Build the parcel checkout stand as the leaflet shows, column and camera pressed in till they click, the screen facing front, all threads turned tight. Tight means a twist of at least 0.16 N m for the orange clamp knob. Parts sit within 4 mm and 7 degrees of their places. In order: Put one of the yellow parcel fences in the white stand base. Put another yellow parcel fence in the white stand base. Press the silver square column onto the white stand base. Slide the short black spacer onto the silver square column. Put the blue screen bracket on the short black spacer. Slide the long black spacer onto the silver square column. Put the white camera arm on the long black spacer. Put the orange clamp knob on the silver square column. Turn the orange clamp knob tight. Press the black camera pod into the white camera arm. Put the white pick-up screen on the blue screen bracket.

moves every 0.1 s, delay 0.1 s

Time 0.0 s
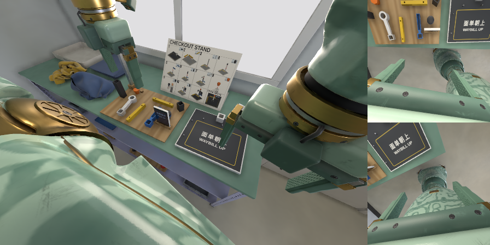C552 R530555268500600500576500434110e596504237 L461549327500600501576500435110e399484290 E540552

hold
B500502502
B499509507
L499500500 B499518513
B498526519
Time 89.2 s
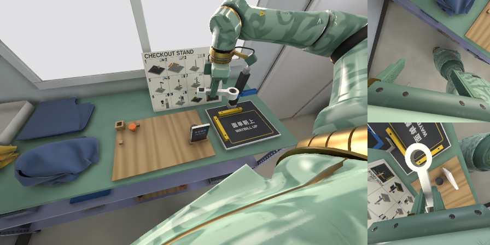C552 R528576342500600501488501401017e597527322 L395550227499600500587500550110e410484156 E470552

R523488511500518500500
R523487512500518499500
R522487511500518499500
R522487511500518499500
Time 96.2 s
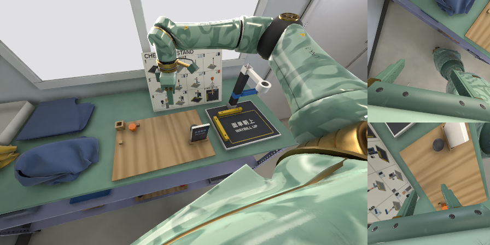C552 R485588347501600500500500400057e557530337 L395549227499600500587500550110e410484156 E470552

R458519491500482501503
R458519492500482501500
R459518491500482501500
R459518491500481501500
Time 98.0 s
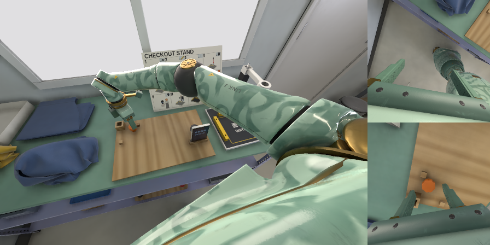C552 R436617337499600499568500427064e505547321 L395549227499600500587500550110e410484156 E470552

R500511500
R500515500
R500516500
R500515499
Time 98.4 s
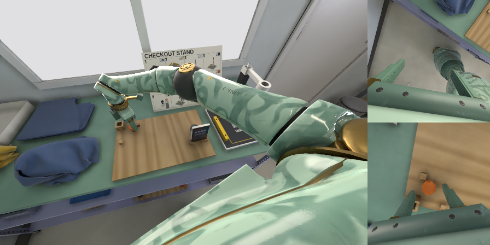C552 R436621337499600499568500427064e505550320 L395549227499600500587500550110e410484156 E470552

R500512500
R500507500
hold
R500500500
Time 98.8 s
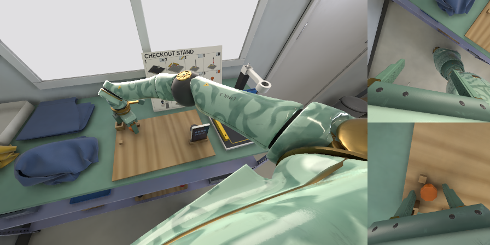C552 R435627337499600499568500427064e503553318 L395549227499600500587500550110e410484156 E470552

R501500500500500500460
R501500500500500500460
R500499500500500500460
R500499500500500500490
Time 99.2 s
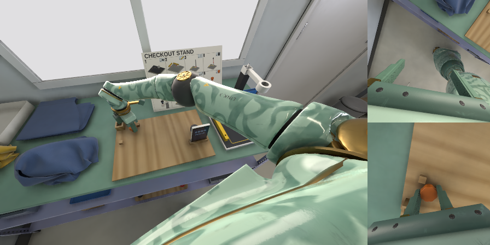C552 R435627337499600499568500427036e503553318 L395549227499600500587500550110e410484156 E470552

R500499500500500500490
R500499500501500500490
hold
hold
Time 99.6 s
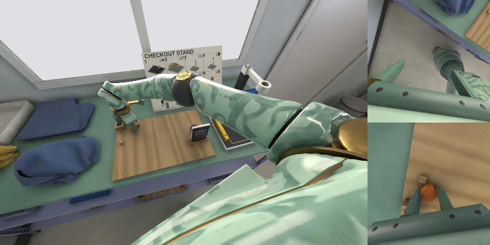C552 R435627337499600500568500427036e503553318 L395549227499600500587500550110e410484156 E470552

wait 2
R501490499
R503480500
R509472502
R517467504
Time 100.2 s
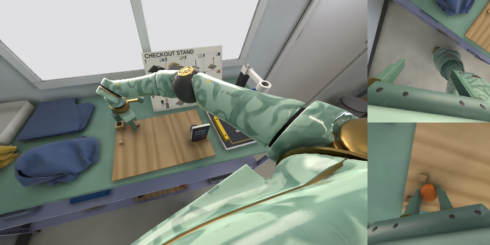C552 R436623337499600500568501427036e505550320 L395549227499600500587500550110e410484156 E470552

R530469508
R541474511
R546477513
R546478513
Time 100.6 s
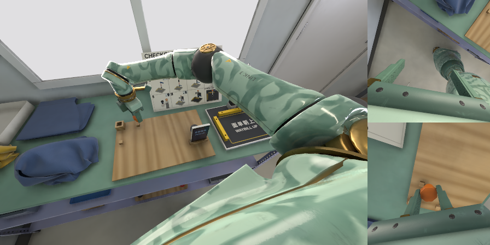C552 R448610341498600501568502427036e520541330 L395549227500600500587500550110e410484156 E470552

R546478512e545487514
R546477512
R546477513
R546477512
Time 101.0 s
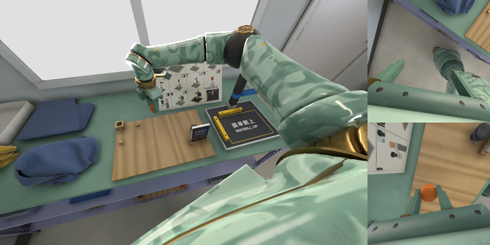C552 R468599346498600501568502427036e541534336 L395549227500600500587500550110e410484156 E470552

R546478512
R546478513
R546477513
R546477512499499499500
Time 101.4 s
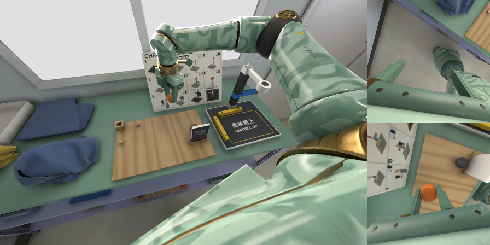C552 R488590352498600501568502427036e560528336 L395549227500600500587500550110e410484156 E470552

R545478512
R546478513500500499500
R546477513
R546477513
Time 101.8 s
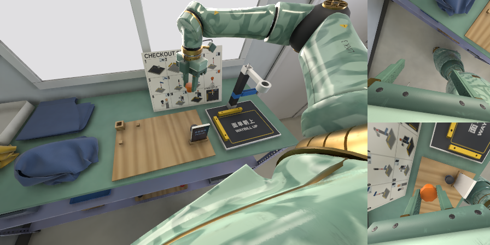C552 R509580357499600501569502428036e578523331 L395549227500600500587500550110e410484156 E470552

R546478513
R545478513
R546477513500499499500
R546477513
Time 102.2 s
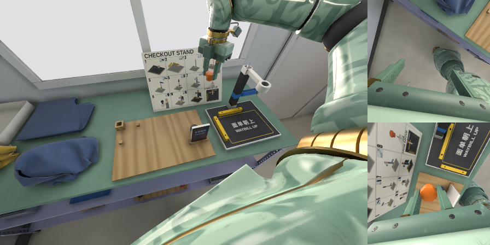C552 R529570363499600501569502428036e591521325 L395549227500600500587500550110e410484156 E470552

R546478513
R546478513
R546477513
R545478513
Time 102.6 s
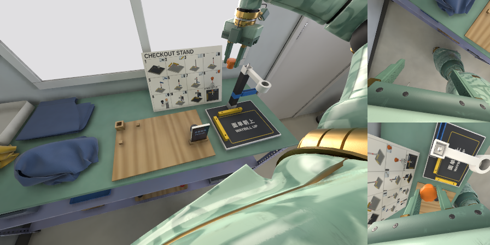C552 R549560369499600502570502428036e600520318 L395549227499600500587500550110e410484156 E470552

R542485512
R536493511
R522504507
R508513502
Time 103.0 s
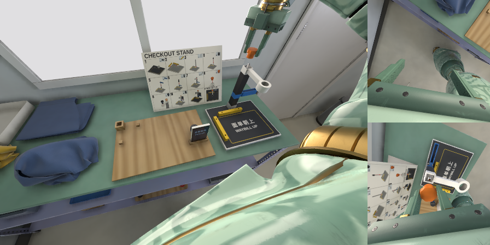C552 R567553374499600502570502428036e605520314 L395549227499600500587500550110e410484156 E470552

R501511500
hold
hold
hold
R500501500500499500500
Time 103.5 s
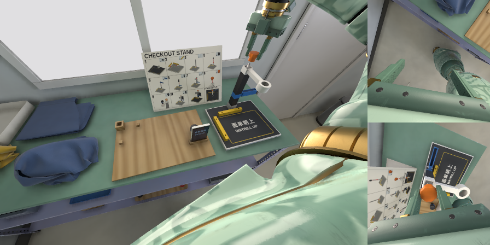C552 R569557374500600502570501428036e606521314 L395549227499600500587500550110e410484156 E470552

R499503500
R499505500
R500505499500500501500
R500506499
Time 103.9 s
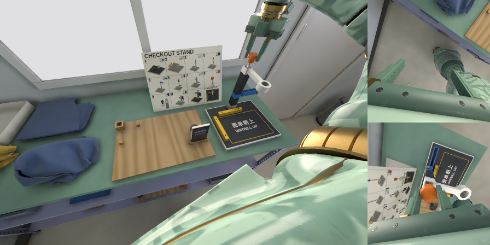C552 R568559375500600502570501429036e606522314 L395549227499600500587500550110e410484156 E470552

R500508500
R500508500
R500508500
hold
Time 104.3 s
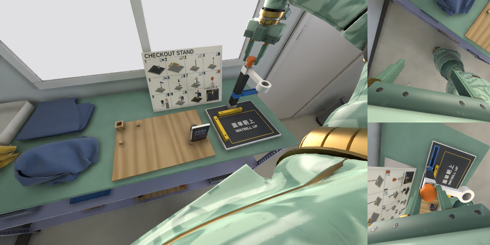C552 R568562374499600502570502429036e607524314 L395549227499600500587500550110e410484156 E470552

hold
hold
R501502499500522500500
R501502499500543500500
R501501500500550500500
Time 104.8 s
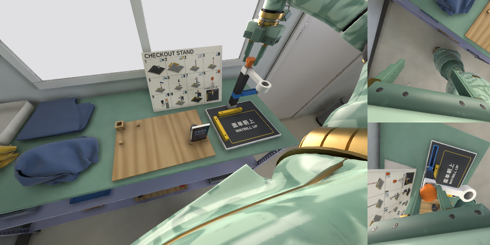C552 R568563375499600502560502420036e607524314 L395549227499600500587500550110e410484156 E470552

R501501500500551500500
R501501499500551500500
R501501499500551500500
R501501500500551500500
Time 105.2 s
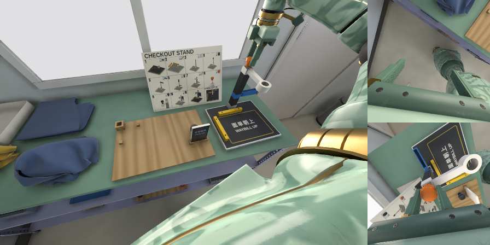C552 R568563375500600502488502401036e607526314 L395549227499600500587500550110e410484156 E470552

R501501499500551500500e500500500
R501501499500551500500
R501501500500551500500
R501501500500551500500
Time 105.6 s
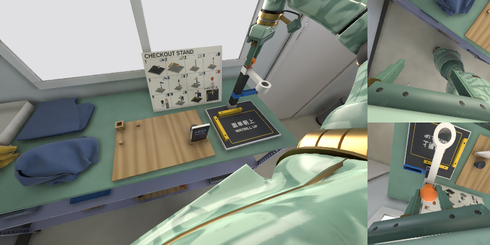C552 R568563375500600502421501438036e606526314 L395550227499600500587500550110e410484156 E470552

R501501499500551500500
R501501499500550500500
R501501500500550500500
R501500500500551500500
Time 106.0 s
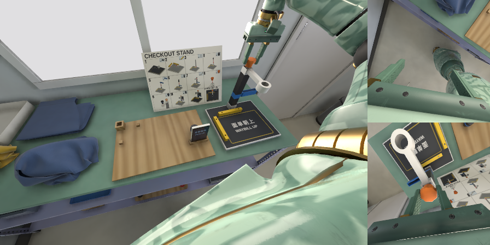C552 R568563375500600501401500511036e606528315 L395550227499600500587500550110e410484156 E470552

R501500500500550500500
R501500500500550500500
R501500500501550500500
R502500500501550500500e501501499
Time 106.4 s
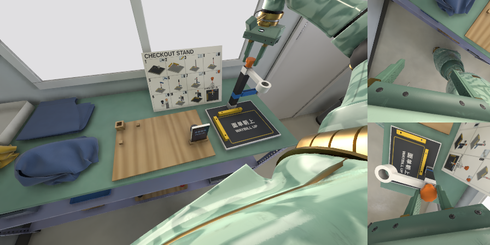C552 R568563375500600501437499578036e606529315 L395550227499600500587500550110e410484156 E470552

R502500500501550500500
R502500500501550500500
R502500500501551500500
R502500500501550500500
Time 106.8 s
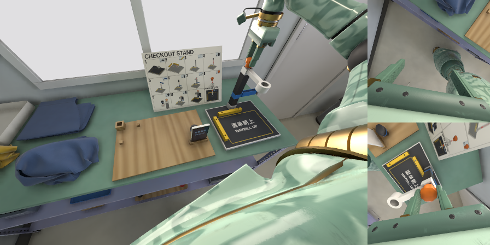C552 R568563375500600501510499600036e606530316 L395550227500600500587500550110e410484156 E470552

R502500500501550500500
R502500500501551500500
R502500499501550500500
R502499499500550499500e501500500
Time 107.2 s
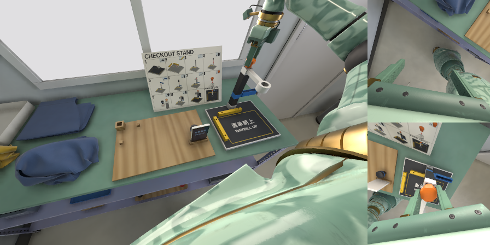C552 R568563375499600501577500564036e606532316 L395550227500600500587500550110e410484156 E470552

R502499499500547499513
R502499499500529499500
R501500499500509500500
R499500500500501500500
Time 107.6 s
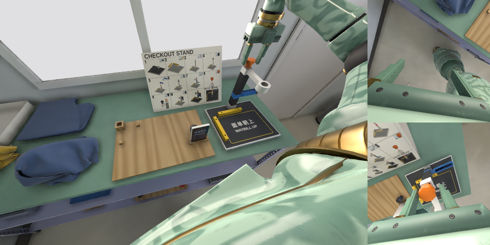C552 R568563375500600501600500506049e606532316 L395550227499600500587500550110e409484156 E470552

hold
hold
hold
hold
hold
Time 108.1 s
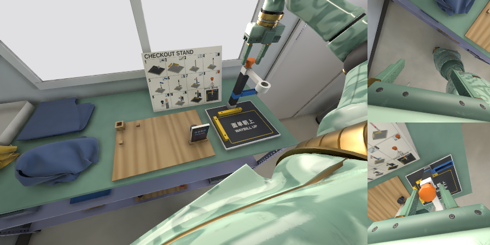C552 R568563375500600501600500505049e606532316 L395550227499600500587500550110e409484156 E470552

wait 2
R500499500500478500500
R500499500500455500500
R500499499500448500500
R500500499500448500500
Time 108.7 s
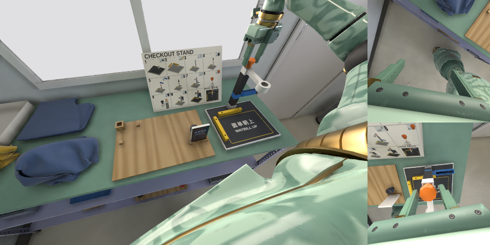C552 R568563375499600501588500547049e606532316 L395550227499600500587500550110e409484156 E470552

R500500500500448500500
R500499500500448500500
R500500500500448499500
R500500500500448500500e501494499 Le500501500
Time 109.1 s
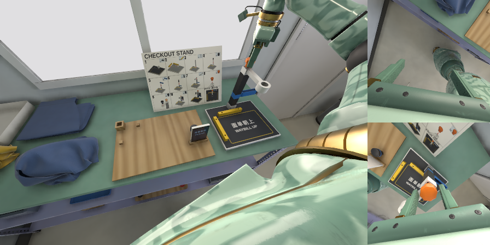C552 R568563375499600501527499596049e606531315 L395550227499600500587500550110e409484156 E470552

R500500499500448500500
R500499499500448500500
R500499500500448500500
R500500500500448500500
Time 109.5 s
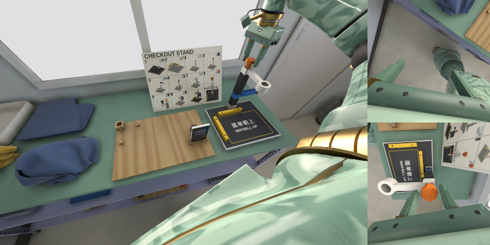C552 R568563375500600501449499586049e606529315 L395550227499600500587500550110e409484156 E470552

R500500499500448500500
R500499499501447500500
R500499500501448500500
R500500500500448500500
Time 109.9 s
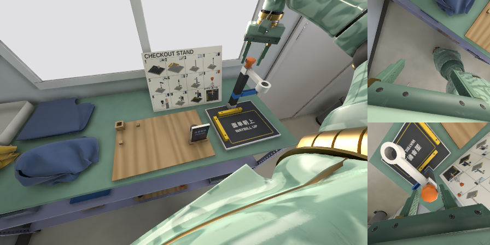C552 R568563374500600502403499522049e606528315 L395550227499600500587500550110e409484156 E470552

R500500500500448500500
R500499500500448500500
R500499500500448500500e500495498
R500500500500448500500
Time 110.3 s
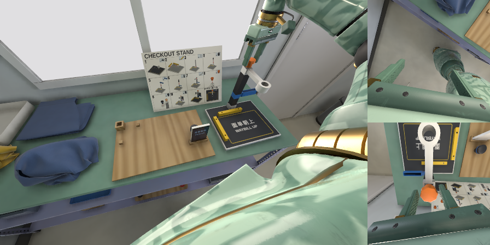C552 R568563375500600501417500445049e606527315 L395550227499600500587500550110e409484156 E470552

R500500499500448500500
R500500499500448500500
R500499500500448500500
R501499500500448500500
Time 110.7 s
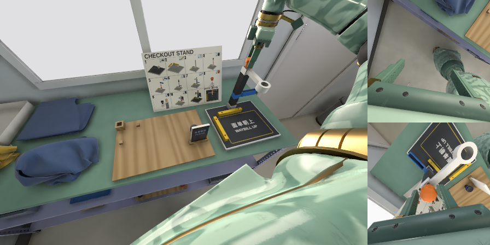C552 R568563375500600501482501402049e606526314 L395550227499600500587500550110e409484156 E470552

R501499500500448500500
R500500499500451500500
R500500499500470500500
R500500500500490500500
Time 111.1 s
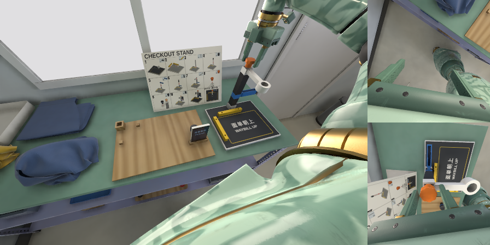C552 R568563375500600501553501415049e606525314 L395550227499600500587500550110e409484156 E470552

hold
R500499500500501500460
R500499499500501500460
R500499499500500500463
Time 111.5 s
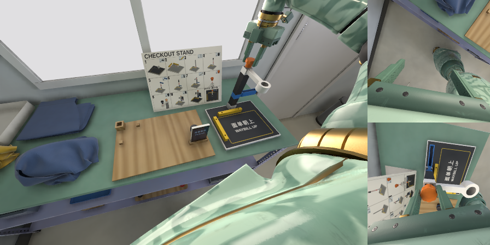C552 R568563375500600501556501417036e606525314 L395550227499600500587500550110e409484156 E470552

hold
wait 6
R501499498500523500500
R501499498500545500500e501499498
R500499499500552500500
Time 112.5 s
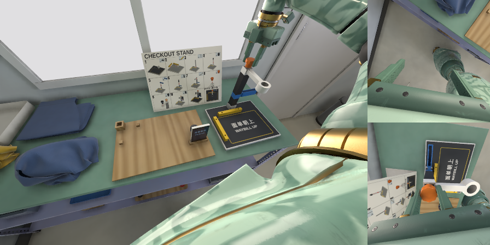C552 R568563375500600501544501410036e606525314 L395550227499600500587500550110e409484156 E470552

R500499499500552500500
R501499499500552500500
R501499499500552500500
R500499499500553500500
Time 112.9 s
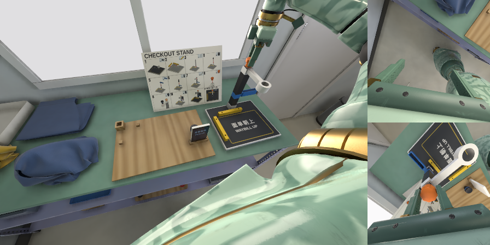C552 R568563374500600501466501406036e606525314 L395549227499600500587500550110e410484156 E470552

R500499499500553500500
R501499499500552500500
R501499499500552500500
R501499499500553500500
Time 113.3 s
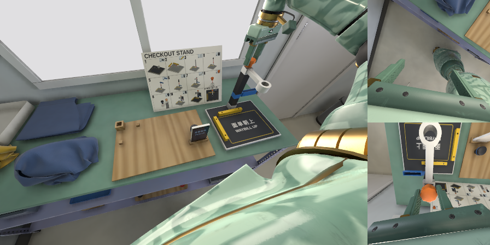C552 R568563374499600501408500460036e607527314 L395549227499600500587500550110e410484156 E470552

R501499499500552500500
R501499499500552500500
R501499499500553500500
R501499499500553500500e499499499
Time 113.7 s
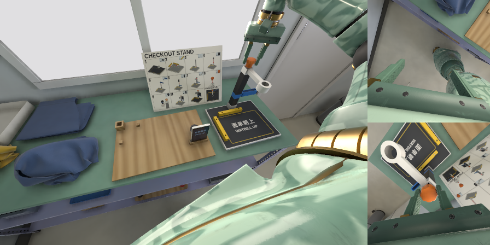C552 R568563374499600501408499539036e607528314 L395549227499600500587500550110e410484156 E470552

R501499499500552500500
R501499499500552500500
R501499499500552500500
R501499499500552500500
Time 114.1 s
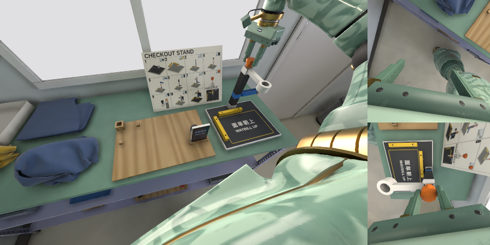C552 R568563374499600501465499594036e606529315 L395549227499600500587500550110e410484156 E470552

R502499499500552500500
R502499499500553500500
R501499498500553500500
R501499498500552500500
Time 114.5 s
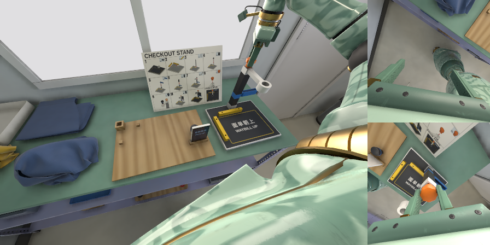C552 R568563374499600501543499590036e606530315 L395549227499600500587500550110e410484156 E470552

R501499498500552500500
R501499498500552500500
R501499498500549500513
R501499498500530500500
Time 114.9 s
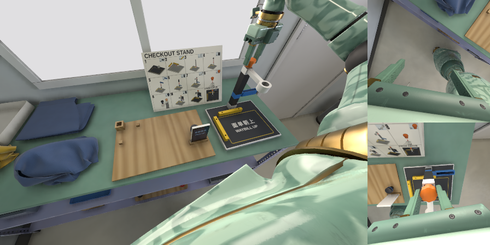C552 R568563374499600501595500531036e606532315 L395549227499600500587500550110e410484156 E470552

R501499499500510500500
hold
R500500500
hold
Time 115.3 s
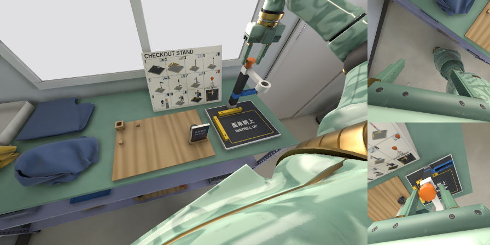C552 R568563374499600501600501504049e606532316 L395549227499600500587500550110e410484156 E470552

hold
R500499500500478500500e501496499
R500499500500455500500
R500499499500449500500
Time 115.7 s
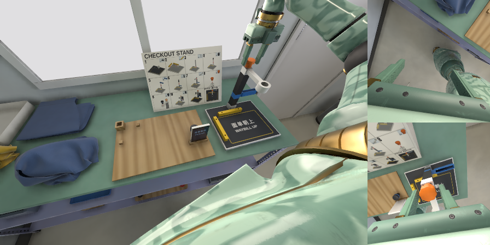C552 R568564375499600501596500528049e606532316 L395550227499600500587500550110e409485156 E470552

R500500499500449500500
R500500500500448500500
R500499500500448500500
R500499500500448500500
